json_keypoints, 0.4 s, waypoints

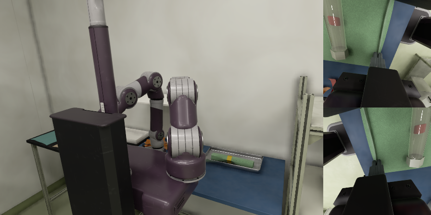R 340 -39 833, 0 0 -100, 100 -1 0, 2. L 340 103 833, 0 0 -100, -100 -1 0, 2. Base. Camera -503 -461 1480, 82 51 -27, 51 -86 -6
{"right": {"points": [340.2, -39.7, 953.4, 329.2, -39.1, 833.4, 351.4, -39.2, 833.5]}, "left": {"points": [340.6, 103.5, 953.5, 329.1, 102.9, 833.5, 351.3, 103.1, 833.4]}, "base": [0.0, 0.0, 0.000]}

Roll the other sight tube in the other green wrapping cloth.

{"right": {"points": [335.6, -40.0, 957.4, 324.8, -39.4, 837.4, 346.8, -39.6, 837.5]}, "left": {"points": [334.3, 104.9, 957.5, 323.7, 104.3, 837.4, 345.8, 104.5, 837.5]}, "base": [0.0, 0.5, 0.000]}
